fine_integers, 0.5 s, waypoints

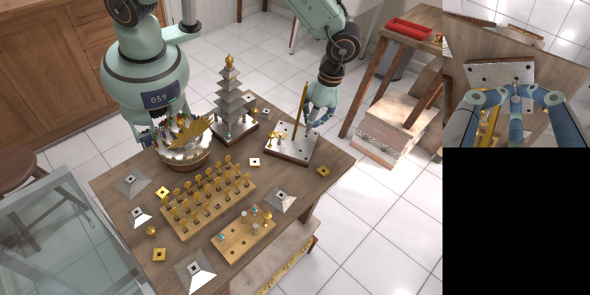R 484 312 81, -2 -9 -100, 100 -2 -2, 5, tips 0 -11 146, 9 5 146, -10 5 146. Base. Camera 856 -201 655, -57 31 -76, 51 86 -3
48372,31215,8089,22071,21670,-1156,548,0,-1116,14611,891,522,14634,-953,493,14627,0,0,0

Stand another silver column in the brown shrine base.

48394,31205,6569,22119,21520,-1091,0,0,-274,14180,-124,-107,13999,-20,-90,14106,5,2,0
